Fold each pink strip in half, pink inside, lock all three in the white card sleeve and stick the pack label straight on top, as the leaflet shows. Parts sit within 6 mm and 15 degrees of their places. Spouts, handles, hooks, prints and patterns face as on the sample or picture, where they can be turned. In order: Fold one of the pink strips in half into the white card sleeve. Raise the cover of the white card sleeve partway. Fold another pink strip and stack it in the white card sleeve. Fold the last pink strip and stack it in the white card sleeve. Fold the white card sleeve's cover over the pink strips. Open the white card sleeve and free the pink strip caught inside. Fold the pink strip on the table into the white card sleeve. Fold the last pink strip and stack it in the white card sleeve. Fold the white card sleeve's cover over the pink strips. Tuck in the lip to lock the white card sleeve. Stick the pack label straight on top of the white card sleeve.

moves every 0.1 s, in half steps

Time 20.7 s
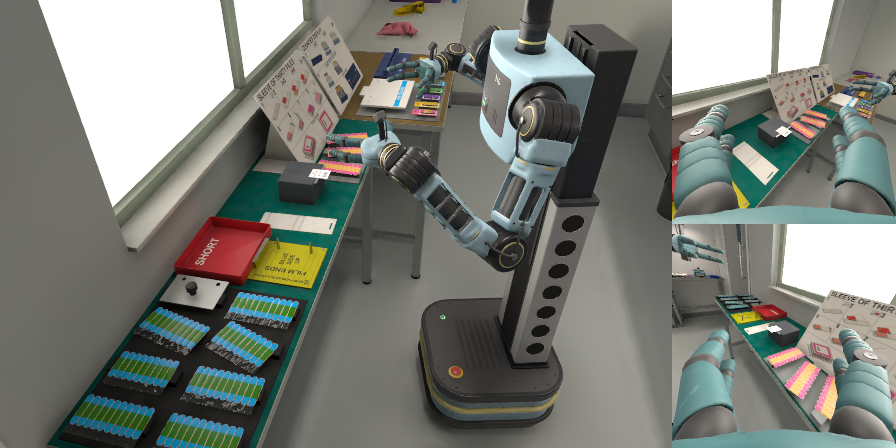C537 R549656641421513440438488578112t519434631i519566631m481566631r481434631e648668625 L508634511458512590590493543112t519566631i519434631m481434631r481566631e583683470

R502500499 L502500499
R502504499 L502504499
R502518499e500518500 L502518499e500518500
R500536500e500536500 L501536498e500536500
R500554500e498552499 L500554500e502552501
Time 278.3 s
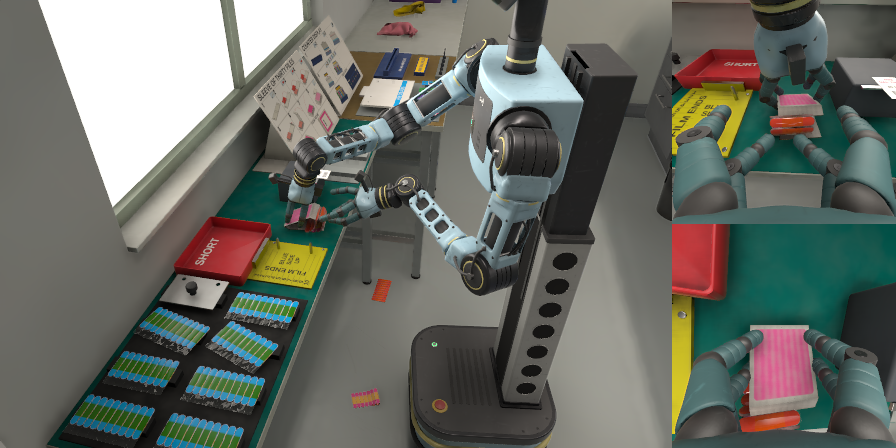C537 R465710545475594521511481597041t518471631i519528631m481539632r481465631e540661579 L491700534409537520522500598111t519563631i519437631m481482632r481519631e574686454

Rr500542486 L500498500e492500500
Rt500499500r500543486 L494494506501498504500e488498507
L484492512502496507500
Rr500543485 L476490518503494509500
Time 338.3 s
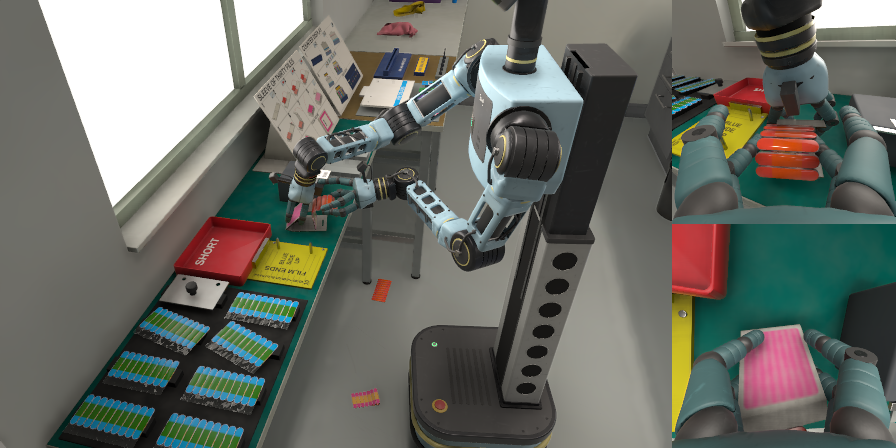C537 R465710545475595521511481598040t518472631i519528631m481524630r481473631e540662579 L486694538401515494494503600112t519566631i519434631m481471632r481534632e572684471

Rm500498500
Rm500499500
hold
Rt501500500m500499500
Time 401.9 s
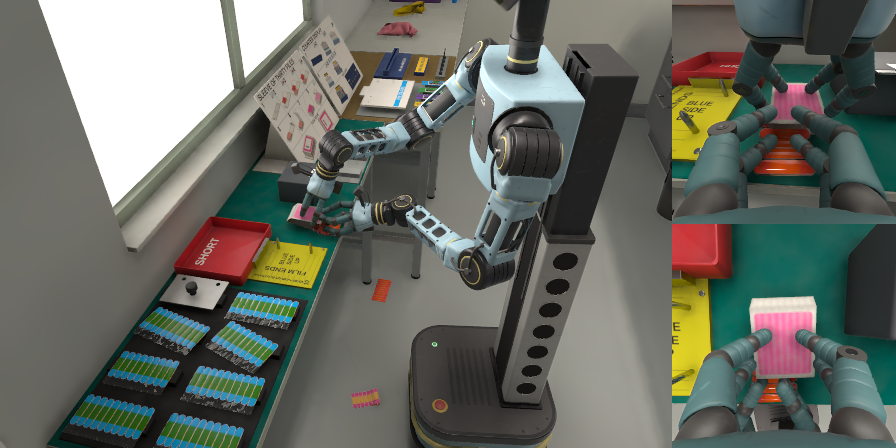C537 R476707543466594508523500597023t520480631i519520631m481542632r481460632e551670587 L487710537405525520521500598014t519515631i519485631m481485631r481515631e573686458

Rt500500501
Rt498500500 Lr500504501
Rm500488498r500512498
Ri500500501m500486498r500513498
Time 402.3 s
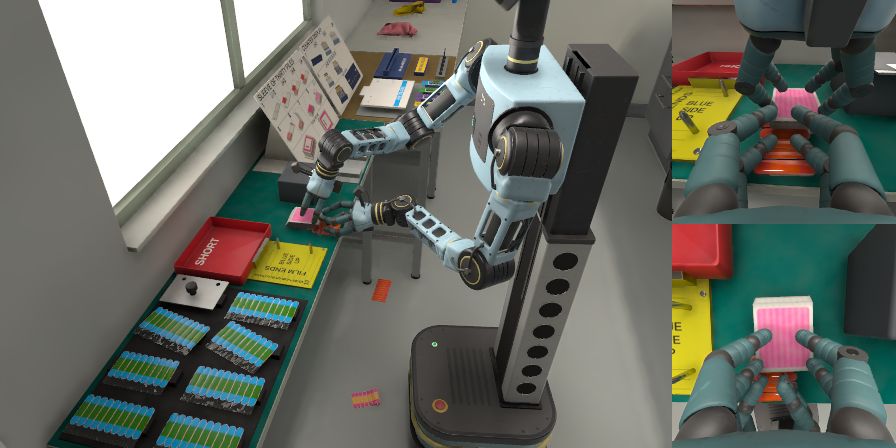C537 R476706543466594508523500597023t520480631i519520630m481534632r481468631e550670587 L486710537405525520521500598014t519515631i519485631m481485631r481515631e573686458

Rr500514498
R499496502493498496500 L500510500
R499490504482496490500 L500506500
R498486506471496485500r500514497 L500504500
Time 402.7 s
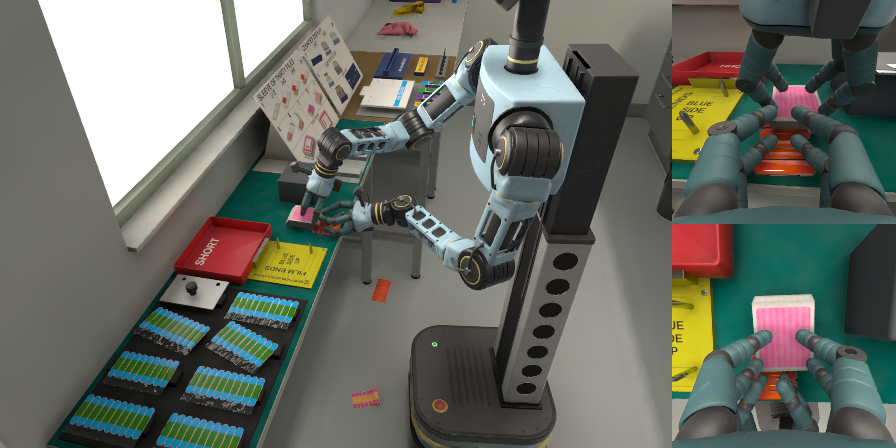C537 R476706543468595505522502597023t519480631i519520631m481534632r481468632e550670588 L486710537405525520521500598014t519515631i519485631m481485631r481515631e573686458

R498484508462494482500
R495486509458494481500 L501504496
R494492513458492481500m500487498 L499504489
R492500519460494481500 L499504483m500501500
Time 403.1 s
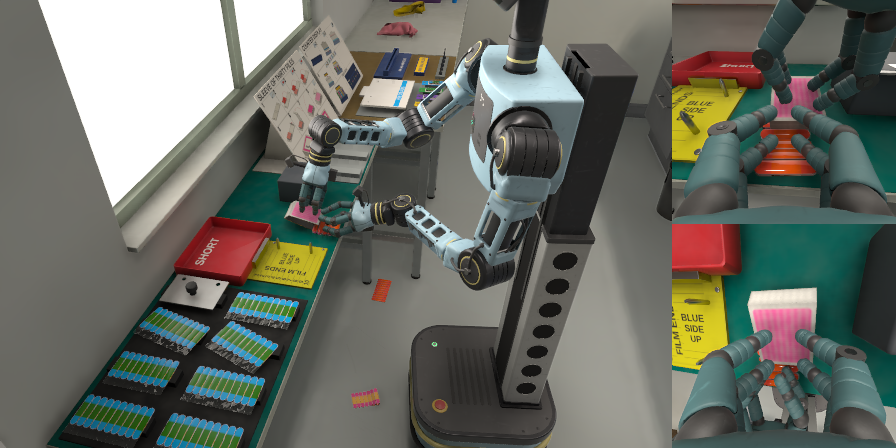C537 R475704544479596482520522596023t519480631i519519631m481522630r481481629e551670590 L486710536405526520521500598014t519515631i519485631m481486631r481517632e573686458

R494506521463494483500e499494516 L496504478
R495506515471496487500 L495504475m500499501r500499500
L496504474m500498501r500496499
Ri500501499 L496504474r500494499
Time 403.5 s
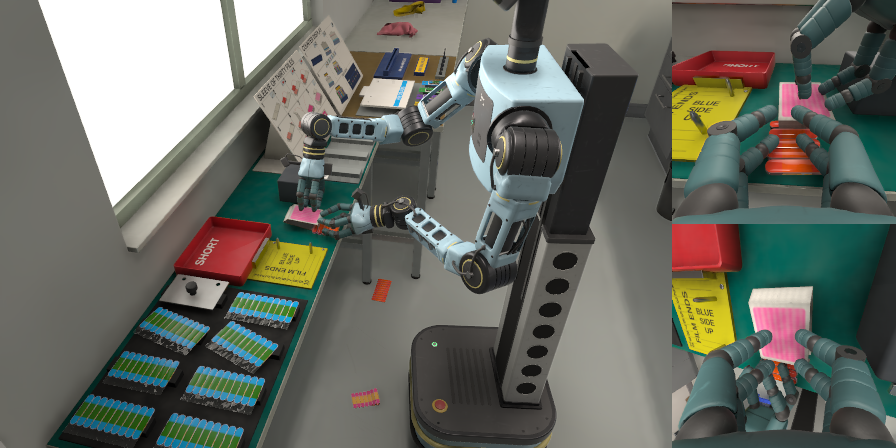C537 R474705547488593465520537591023t519480631i519519631m481520630r481481629e551670592 L486710533406526521521499598014t519515631i519485631m481487631r481522633e574686455

R500500500 L496504474r500492498
L496504478m500498501r500491498
Lm500498500r500491498
Ri500500501 Lm500499500r500492498
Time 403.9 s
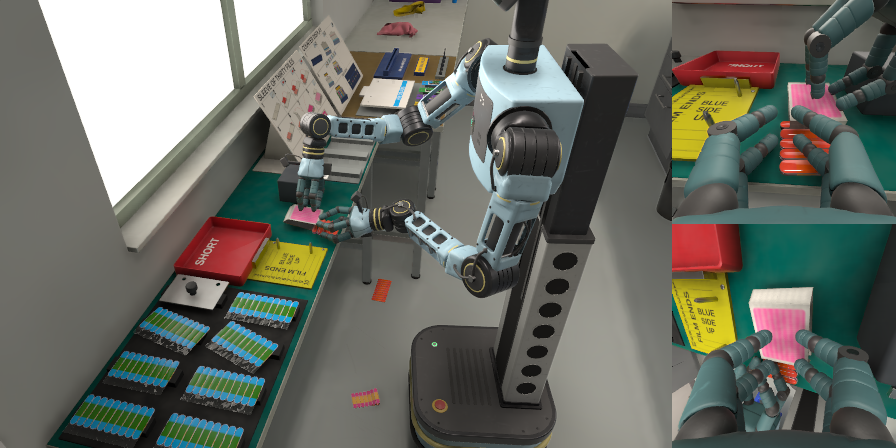C537 R474705547488593464520538590023t519480631i519520630m481519630r481481629e551670592 L485710530406526520521499598014t519515631i519485631m481485631r481518632e574686453

Lr500492498
hold
Lr500494498
hold
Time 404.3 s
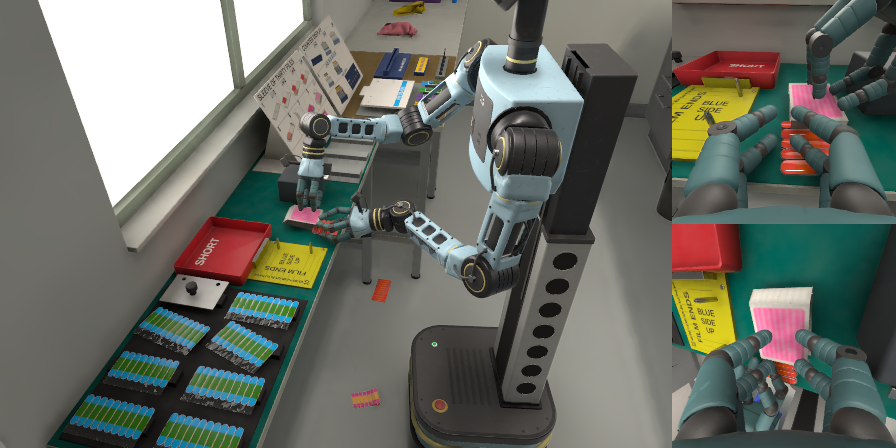C537 R474705547488593464520538590023t519480631i519520631m481519630r481481629e551670592 L485710530406526520521500598014t519515631i519485631m481485631r481514631e574686452

Rt500496500i500497500m500497501r500497502 Lr500495498
Rt500478500i500484495m500486497r500482503
Rt500467501i500483494m500484494 Lr500497499
Rt500469500i500483493m500484493r500482502
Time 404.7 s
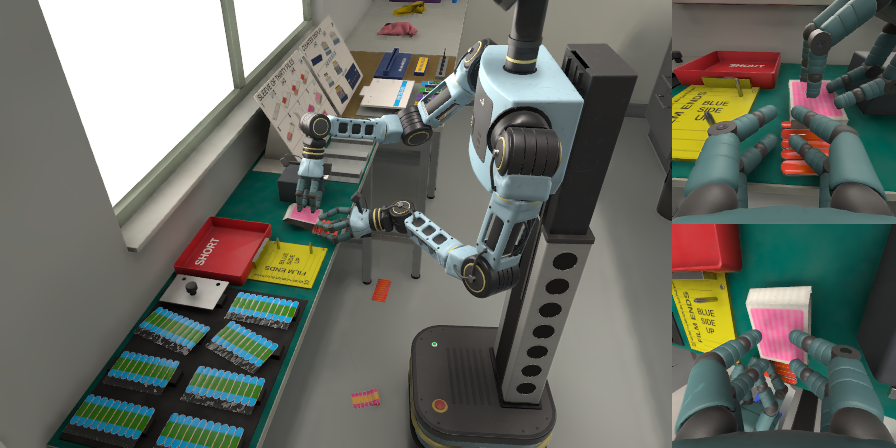C537 R474705547488593464520538590030t519463632i519509629m481510629r481470631e551670592 L485711530406526520521500598014t519515631i519485631m481485631r481513630e574686453

Rt500480499i500486493m500485493r500482500
Rt500491499r500483499 Lr500498499
Rr500485499
Rr500489500 Lr500499500
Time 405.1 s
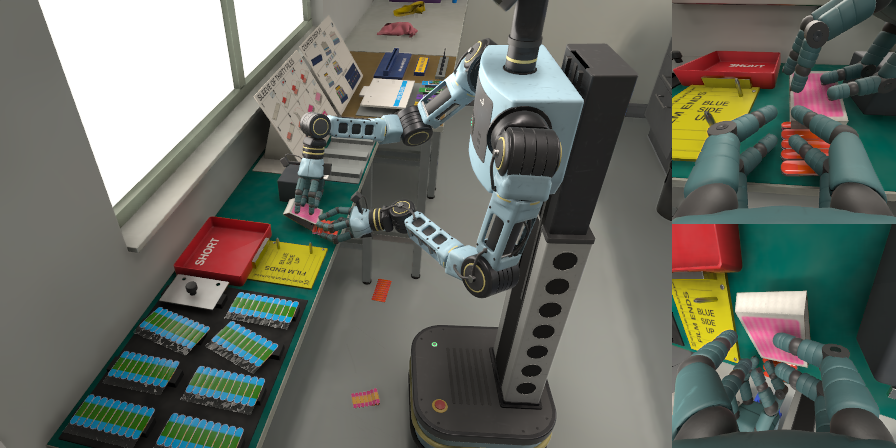C537 R474705547488593464520538590037t518443631i519497622m481497622r481452631e551670592 L485711530405526520521500598014t519515631i519485631m481485631r481513630e574686453

Rr500492500
Rr500494500
Lr500499500
Lr500500499
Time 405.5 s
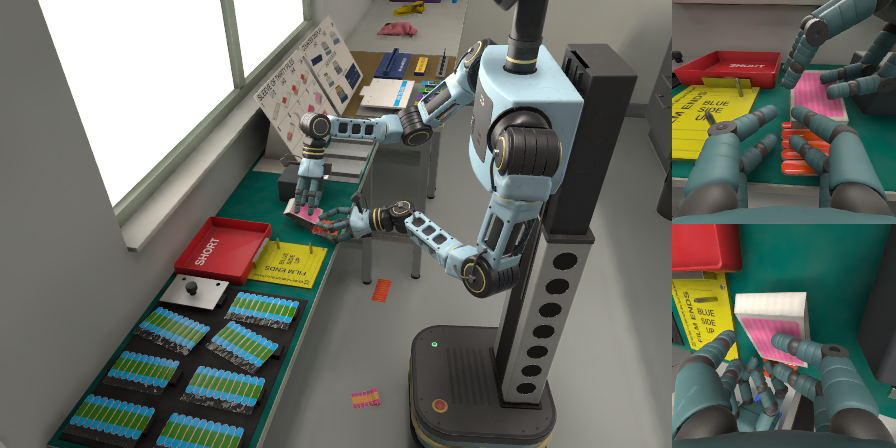C537 R474705547488593464520538590037t518443631i519496622m481496622r481444632e551670592 L485711530405526520521500598014t519515631i519485631m481485631r481513631e574686452

Lr500501500
hold
hold
hold
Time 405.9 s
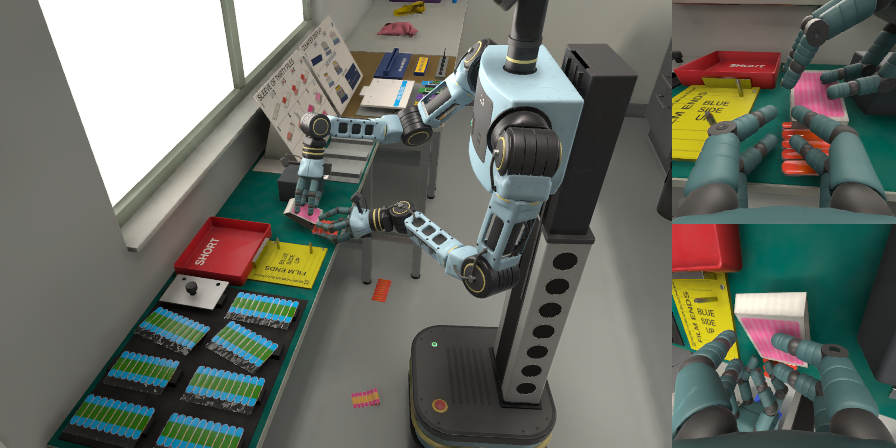C537 R474705547488593464520538590037t518443631i519496622m481496622r481443632e551670592 L485711529405526520521500598014t519515631i519485631m481485631r481514630e574686452

R501500496509500497500 L503498497t500494500i500505500m500506500r500497501
R499498491521500494500 L504494495
R498498487530500492500 L506488495i500505500r500496501
R498496485536500492500 L506486495t500494500i500505500m500506500r500495500
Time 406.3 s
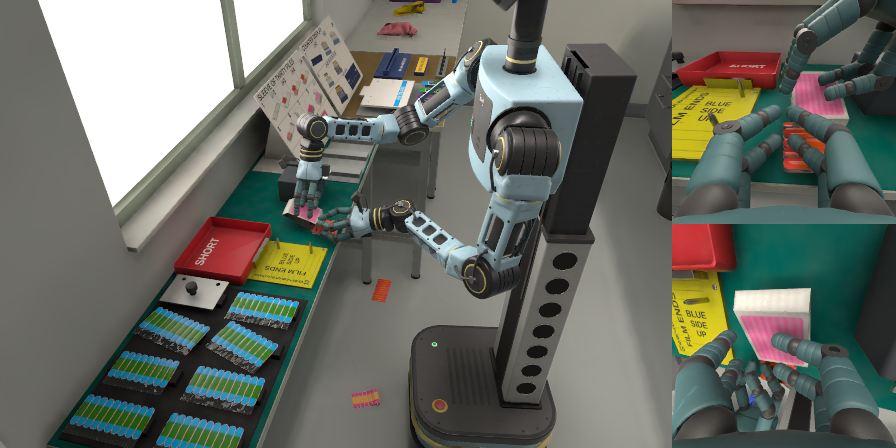C537 R474705546491596475521526594037t518443631i519496622m481496622r481443632e548668590 L485710529406526520521500598003t519509631i519490631m481490631r481511631e575686452

R498496485536500492500 Lt500494500i500505500m500506500r500494500
R498496485536500492500 Li500505500r500494500
R498498487533500493500 Lt500496498i500505498m500505498r500495498
R497498489528500496500 Lt500493497i500510496m500509496r500491496
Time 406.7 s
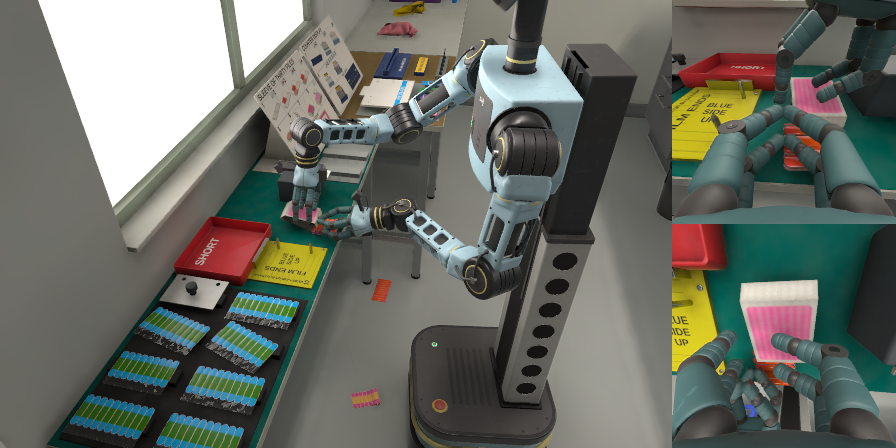C537 R473705544495600493522508597037t518443631i519496622m481496622r481443632e542663584 L485709529406526520521500598000t519505632i519492632m481494632r481507632e575686452

R500498494520498498500 Lt500496498i500506497m500506497r500495497
Li500507498m500506498r500494498
hold
R502498501500500500500
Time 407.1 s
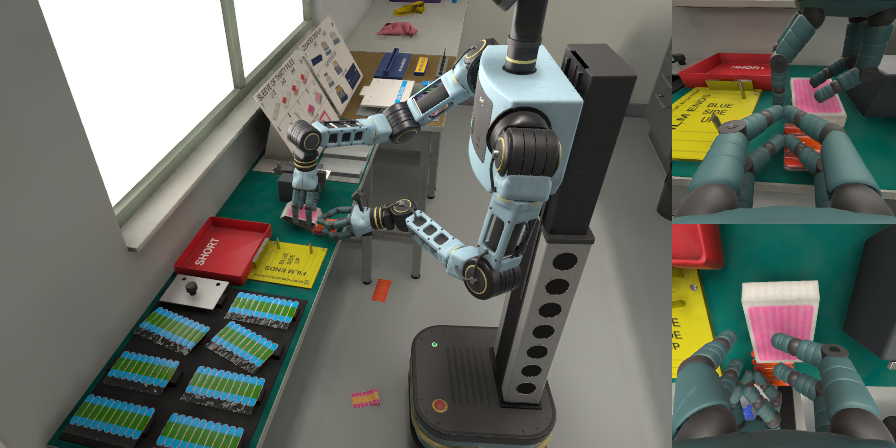C537 R473705544496600501521500598037t518443631i519496622m481496622r481443632e540662582 L485709529406526520521500598000t519505631i519493632m481494631r481507631e575686452

Li500506497
Lt500497498m500505497r500495497
Li500505497
Rt500501500i500503503m500503503r500501500
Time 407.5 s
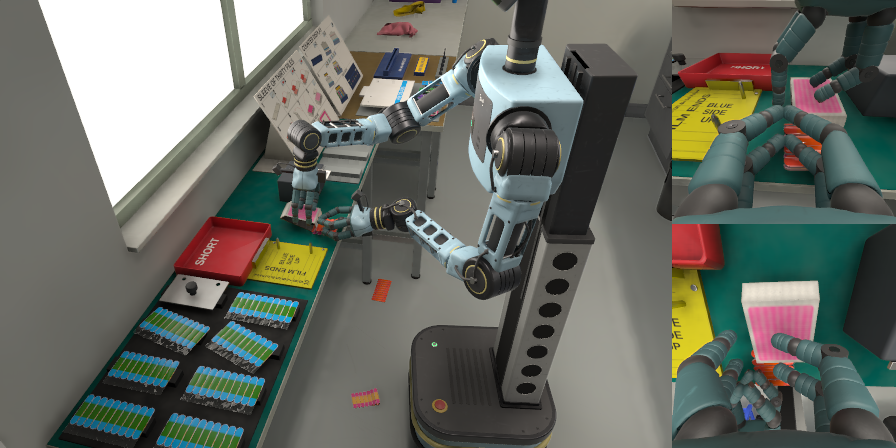C537 R473705544497600501521500598037t518443631i519496622m481496622r481443632e540662582 L485709529406526520521500598000t519505631i519493631m481495631r481507631e575686452

Rt500510500i500516508m500516508r500507500 Lr500495498
hold
Ri500517507m500517507r500507500
Ri500517505m500517505r500505499 Lt500497499m500504498
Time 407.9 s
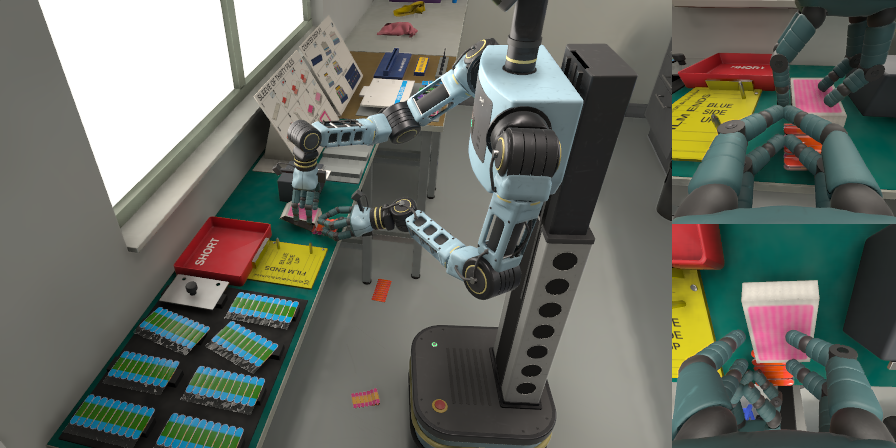C537 R473705544497600501521500598043t519452631i519511630m481511630r481450631e540662582 L485709529406526520521500598000t519505631i519493631m481495631r481507631e575686452

Ri500518505m500518505
Ri500517503m500517503r500502500 Lr500496498
Ri500515501m500515501r500501500
Ri500513500m500513500 Lt500497499i500504498
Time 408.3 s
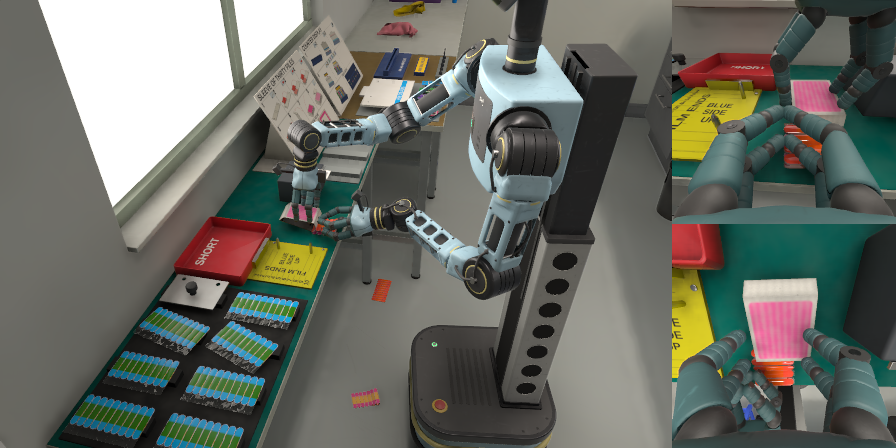C537 R473705544497600501521500598059t519453631i519528633m481528633r481452631e540662582 L485709529406526520521500598000t519506631i519493631m481494631r481507631e575686452

Ri500513499m500513499
Ri500513498m500513498 Lt500498498
Ri500512498m500512498
hold
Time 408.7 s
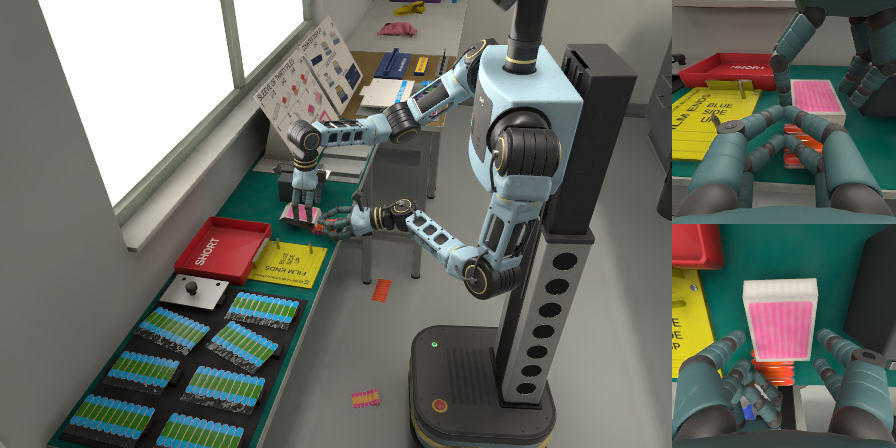C537 R473705544497600501521500598075t519453631i519544632m481544632r481453631e540662582 L485709529406526520521500598000t519506630i519493631m481494631r481507631e575686452

Ri500505499 Lt500498499m500504498
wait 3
R502498499
hold
hold
R502510499502500507500 L504492499m500503498r500497498
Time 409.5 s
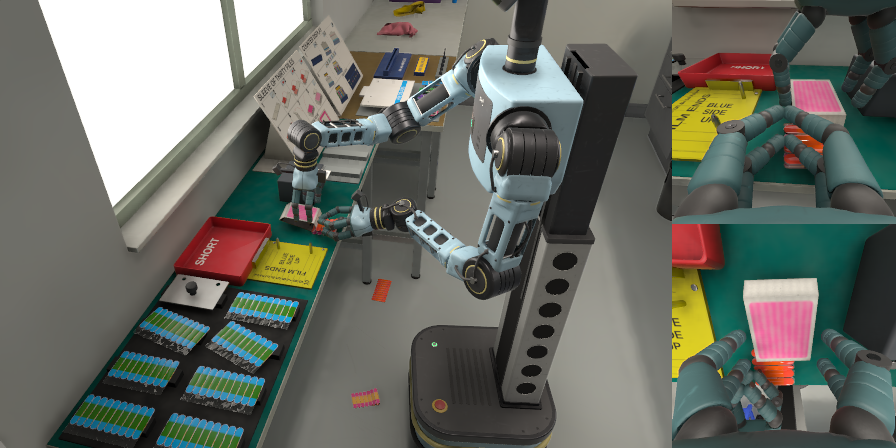C537 R473705544496600501521500598078t519453631i519547631m481547631r481453631e540662582 L485709529406526520521500598000t519506630i519493631m481494631r481507631e575686452

R504522495503500511500 L509488499
R502524488503500511500 L509488499
R499518477501500509500
R495508469
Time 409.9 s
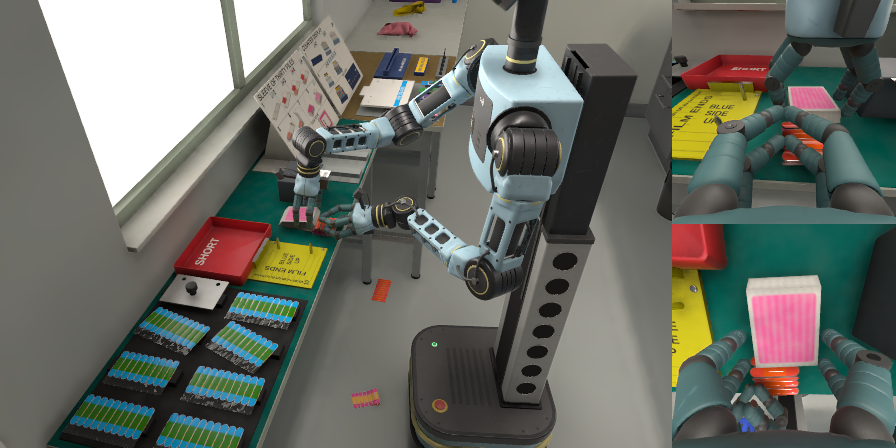C537 R473708541491600502521500598078t519453631i519547631m481547631r481453631e542664581 L486707529406526520521500598000t519506630i519493631m481494630r481507630e576686451

R492504464
R490500464 Li500503498
R493500462
R492498464
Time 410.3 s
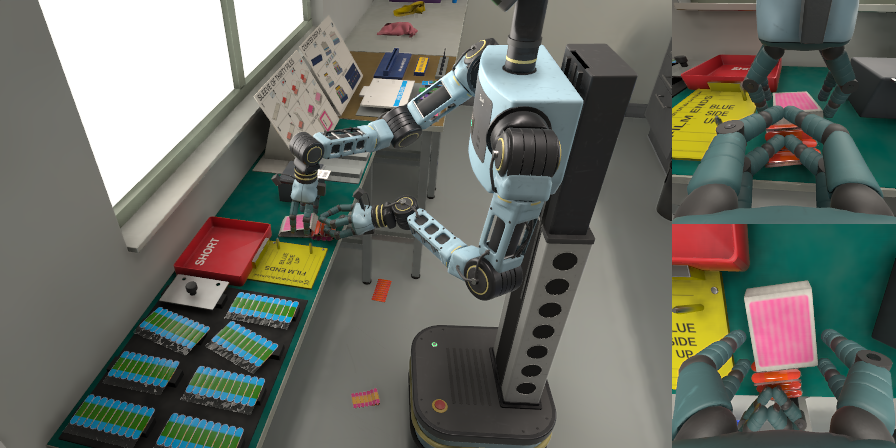C537 R471709535490600502521500598078t519453631i519547631m481547631r481453631e540662576 L486707529406526520521500598000t519506630i519493630m481494630r481507630e576686451

R495498469
R496498478
hold
hold
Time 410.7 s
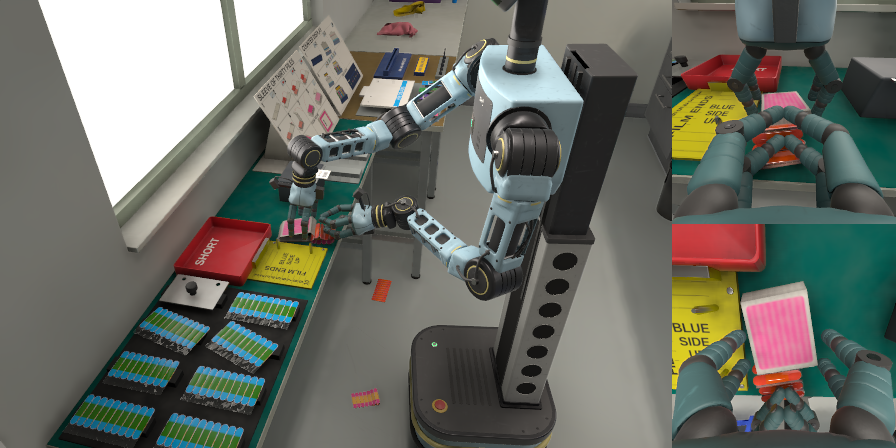C537 R470709532490599502521500598078t519453631i519547631m481547631r481453631e539661573 L486707529406526520521500598000t519506630i519493630m481494630r481507630e576686451

hold
hold
R502486501492494493500 L500502508500496500500
R501476504482486484500 L497504516500492500500
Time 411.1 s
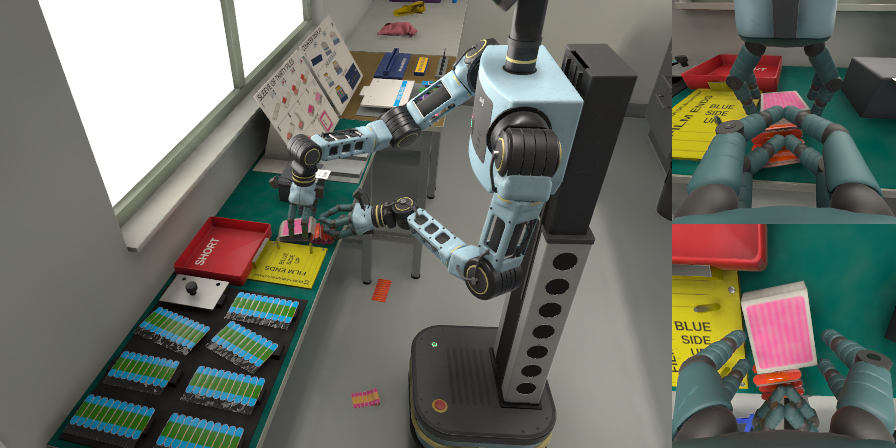C537 R470708532491600501521501598078t519453631i519547631m481547631r481453631e539661573 L486707529405526519520500598000t519506630i519493630m481494630r481507630e576686452

R501476517473480477500 L497506522500490500500
R503484530470476474500 L499510523500492500500
R503496537470478474500 L500512515500494500500
R504500535475480478500 L500514508
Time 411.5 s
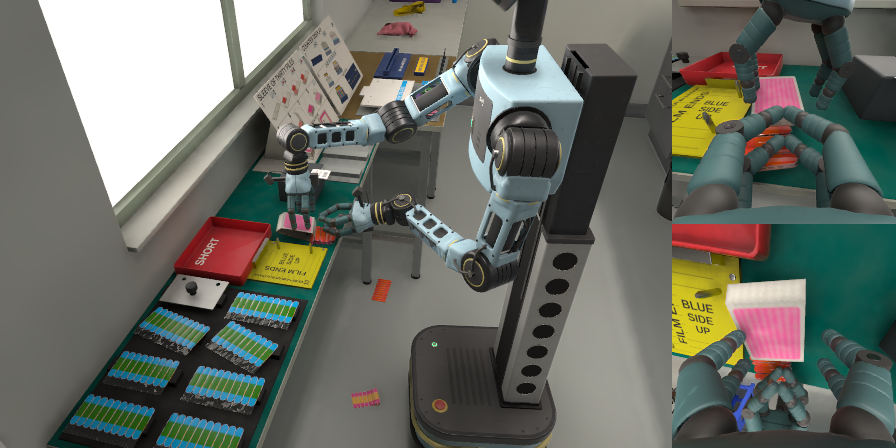C537 R471706536508598484508516598078t519453631i519547631m481547631r481453631e537658575 L486709532405526515515500599000t519506630i519493630m481494630r481507630e575686457

R505502525483488487500 L499512502
R505500512492494493500 L501512498
L501512498
L501512498
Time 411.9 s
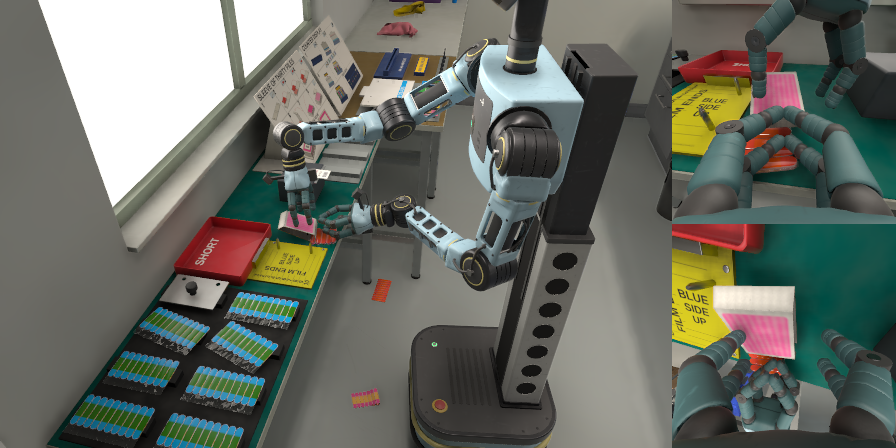C537 R471706538513597479505521598078t519453631i519547631m481547631r481453631e536656577 L486711532404526514515500599000t519506630i519493630m481494630r481507630e575686458

L501512498e506500506
hold
Lm500503499
hold
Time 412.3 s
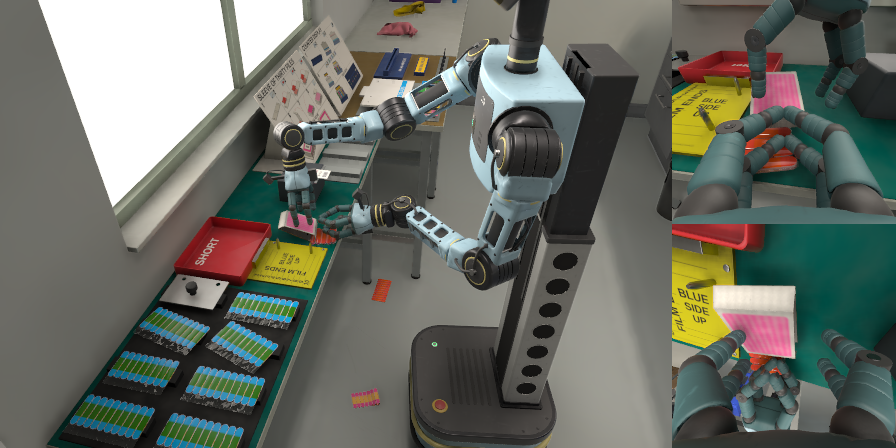C537 R471706538513597479505521598078t519453631i519547631m481547631r481453631e536656576 L486711532404525514515500599000t519506630i519493630m481494630r481507630e576686459

hold
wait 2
R498502501
hold
hold
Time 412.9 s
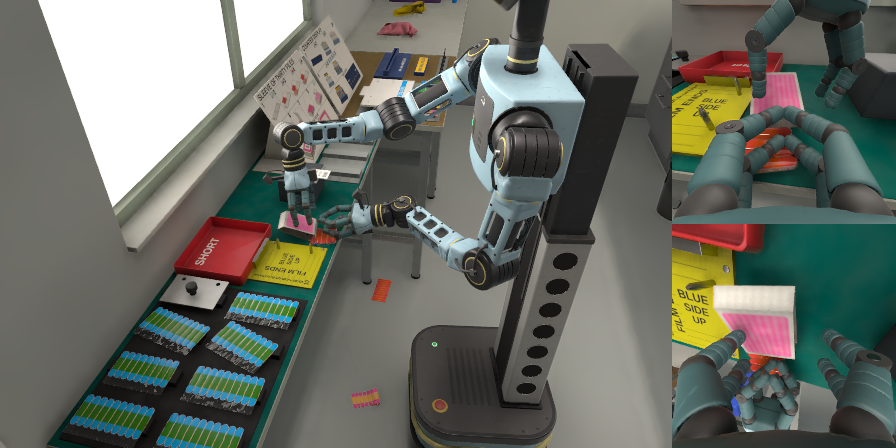C537 R471706538513597479505521598078t519453631i519547631m481547631r481453631e535656576 L486711532404525514515500599000t519506630i519493630m481494630r481507630e576686459

hold
hold
Rt500487500i500483500m500483500r500494501
Ri500484501m500484501
Rt500487500i500481499m500481499
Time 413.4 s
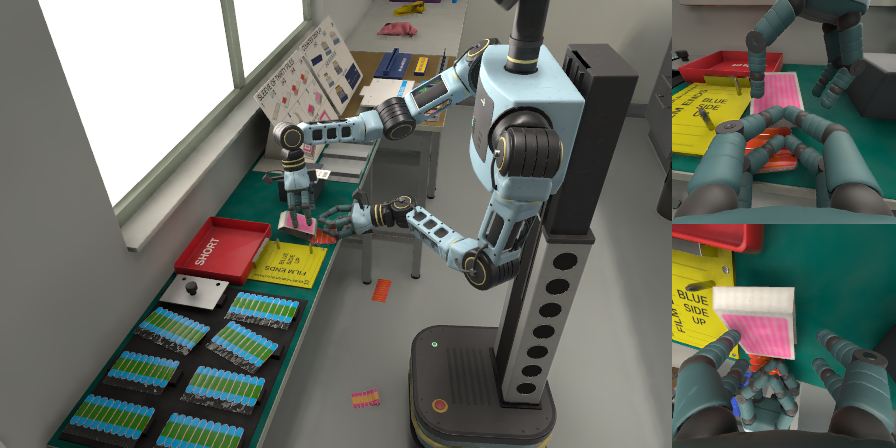C537 R471706538513597479505521598078t518444632i519537632m481537632r481449632e535656576 L486711532404525514515500599000t519506630i519493630m481494630r481507630e576686459

Rt500493499i500481497m500481497r500494500
Ri500481497m500481497r500493500
Ri500482495m500482495
Ri500484495m500484495r500493499
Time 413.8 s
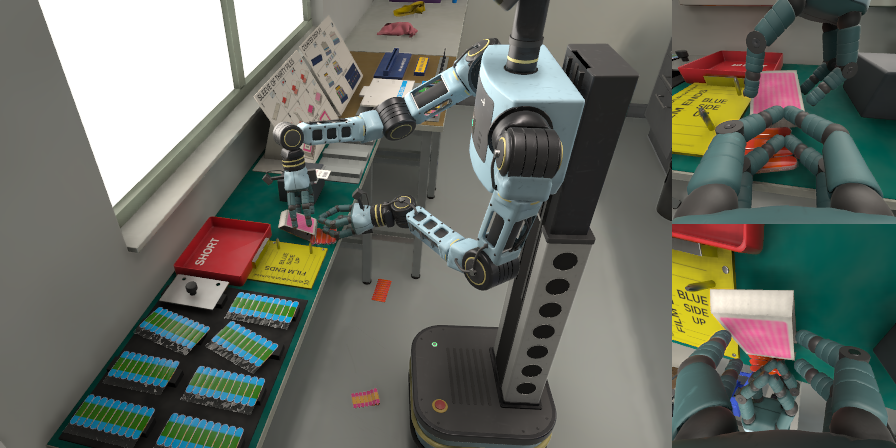C537 R471706538513597479505521598066t518437631i519520629m481520630r481443632e535656576 L486711532404525514515500599000t519506630i519493630m481494630r481507630e576686459

Ri500485495m500485495 Lr500498499
Rt500501501i500485494m500487496
Ri500484493m500488496
Rt501504503i500484492m500490497
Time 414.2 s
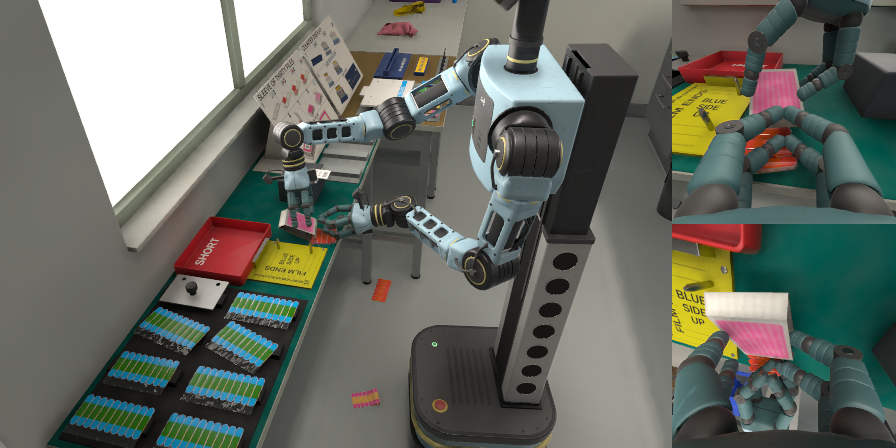C537 R471706539513597479505521598060t518435630i519511627m481502624r481438631e536656576 L485711532404525514515500599000t519506630i519493630m481494630r481507630e576686459

Rt502506503i500484491
Rt502509503 L502512499
Rt502510502i500487493m500499499 Lm500502499
hold
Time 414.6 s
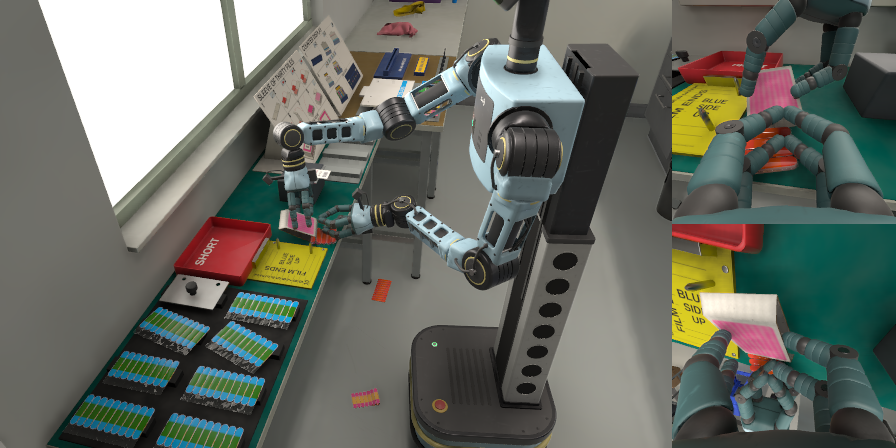C537 R471706538513597478505521598051t519438632i519505625m481495622r481438631e536656576 L485711532404525514515500599000t519506630i519493630m481494630r481507630e576686459

hold
Rt499497499
Rt498495498
Rt498493497
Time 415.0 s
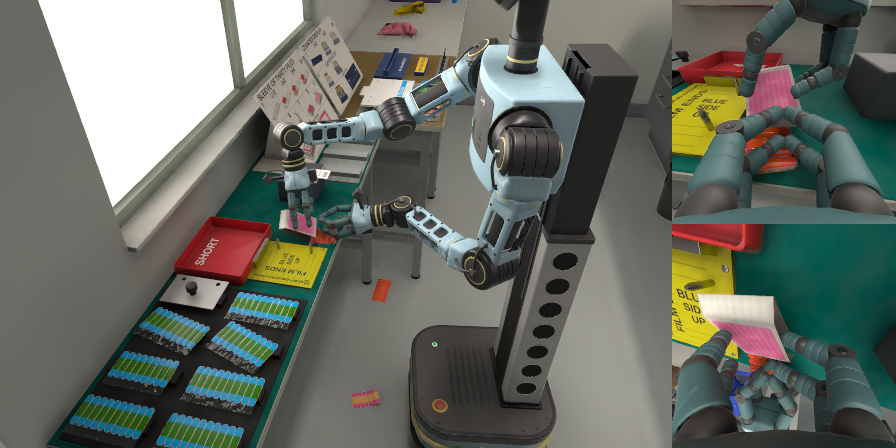C537 R471706539513597478505521598050t518436631i519503624m481495621r481438631e536656576 L485711532404525514515500599000t519506630i519493630m481494630r481507630e576686459

Ri500489493
Rt501498499i500490493
Rt503503501i500490493
hold
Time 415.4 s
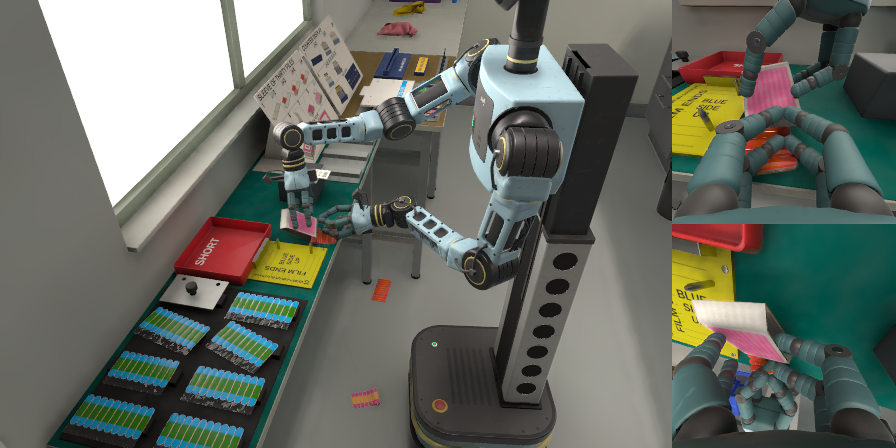C537 R471706539513597478505521598050t517432629i519498621m481495621r481438631e536656576 L485711532404525514515500599000t519506630i519493630m481494630r481507630e576686459

Rt502507503i500491494
Rt502511504i500490492 Lm500503499
Rt502514505i500489491
Rt503517506
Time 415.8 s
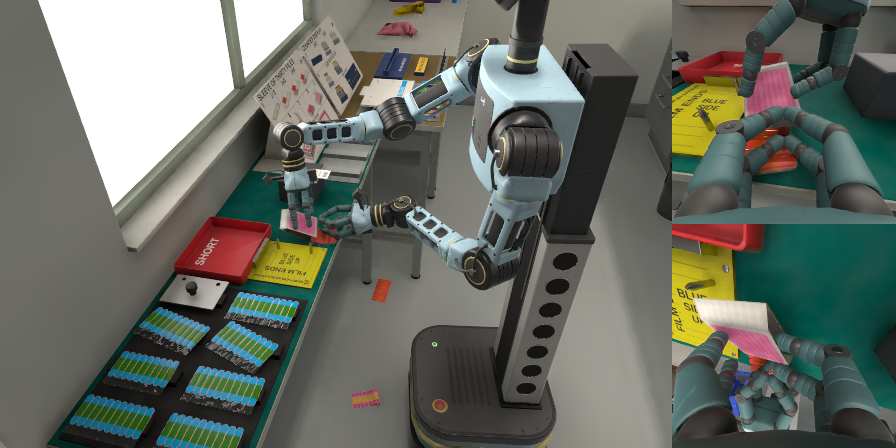C537 R471706538513597478505521598047t518435630i519497621m481495621r481438631e536656576 L485711532404525514515500599000t519506630i519493630m481494630r481507630e576686459

Rt503518506
Rt503518505
hold
hold
